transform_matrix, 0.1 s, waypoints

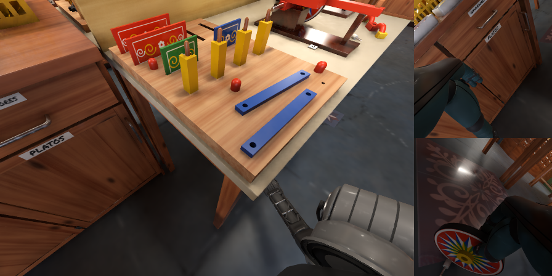R 236 -533 134, 4 -13 -99, 70 -70 12, 6, tips 16 33 125, 21 54 126, 4 54 125, -12 53 121. L 421 401 821, 0 0 -100, -88 47 0, 96, tips 15 12 123, 21 -106 124, 4 -106 125, -13 -107 122. Base. Head -48 55. Camera 209 -54 1082, 39 -43 -81, -74 -67 0
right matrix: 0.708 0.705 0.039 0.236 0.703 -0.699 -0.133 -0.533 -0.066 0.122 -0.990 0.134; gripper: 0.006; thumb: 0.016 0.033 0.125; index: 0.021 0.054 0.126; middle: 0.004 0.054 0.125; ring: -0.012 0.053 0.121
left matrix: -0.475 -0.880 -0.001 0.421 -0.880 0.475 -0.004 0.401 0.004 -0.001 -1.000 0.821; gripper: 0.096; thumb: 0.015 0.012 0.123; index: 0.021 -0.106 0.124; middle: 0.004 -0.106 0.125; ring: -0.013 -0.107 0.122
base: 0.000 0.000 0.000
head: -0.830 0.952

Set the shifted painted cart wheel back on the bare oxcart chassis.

right matrix: 0.708 0.705 0.039 0.225 0.703 -0.699 -0.131 -0.523 -0.066 0.120 -0.991 0.135; gripper: 0.000; thumb: 0.020 0.071 0.106; index: 0.019 0.024 0.108; middle: 0.005 0.048 0.122; ring: -0.012 0.048 0.119
left matrix: -0.471 -0.882 -0.004 0.420 -0.882 0.471 -0.004 0.401 0.005 0.002 -1.000 0.821
head: -0.820 0.955
